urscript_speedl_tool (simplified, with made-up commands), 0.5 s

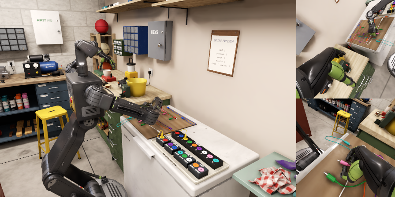R -57 682 1324, -24 95 -21, -66 0 75, 11, tips 18 29 106, 18 65 107, 6 44 74, -10 41 67, -21 39 59. L -355 320 1637, -1 100 0, -100 -1 0, 96, tips 15 12 123, 21 -106 124, 4 -106 125, -13 -107 122, -28 -104 102. Base. Camera 686, 0 34 94, 100 0 0

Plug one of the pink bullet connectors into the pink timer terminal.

right: speedl(in_tool([0.001, -0.002, -0.007, 0.00, 0.00, 0.00]), a=5)
right: rq_move(252)
right: set_thumb([0.001, 0.007, -0.001])
right: set_index([0.002, -0.015, 0.001])
right: set_middle([0.000, 0.000, 0.000])
right: set_ring([0.000, 0.000, 0.000])
right: set_little([0.000, 0.000, 0.000])
left: speedl(in_tool([0.000, 0.000, 0.000, 0.00, 0.00, 0.00]), a=5)
left: rq_move(0)
left: set_thumb([0.000, 0.000, 0.000])
left: set_index([0.000, 0.000, 0.000])
left: set_middle([0.000, 0.000, 0.000])
left: set_ring([0.000, 0.000, 0.000])
left: set_little([0.000, 0.000, 0.000])
set_base([0.000, 0.000, 0.000])
